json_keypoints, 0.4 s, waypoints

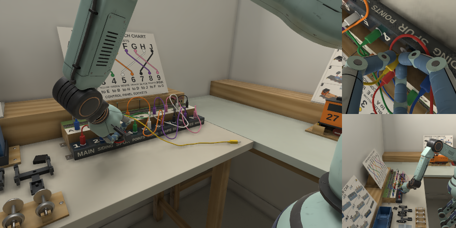R 544 133 55, 56 -53 -64, 37 85 -37, 6, tips 0 -14 146, 7 4 144, -7 9 145. Base. Camera -39 349 326, 76 -56 -33, -58 -81 4
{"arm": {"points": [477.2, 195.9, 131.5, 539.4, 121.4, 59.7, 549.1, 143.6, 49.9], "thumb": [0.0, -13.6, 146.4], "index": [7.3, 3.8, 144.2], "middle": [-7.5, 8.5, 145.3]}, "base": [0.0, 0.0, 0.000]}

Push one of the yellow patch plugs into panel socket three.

{"arm": {"points": [477.8, 195.2, 125.4, 541.2, 123.4, 52.4, 548.6, 140.4, 44.9], "thumb": [0.0, -4.1, 141.9], "index": [-0.2, -0.2, 140.2], "middle": [1.1, -0.2, 140.0]}, "base": [0.1, 0.0, 0.000]}
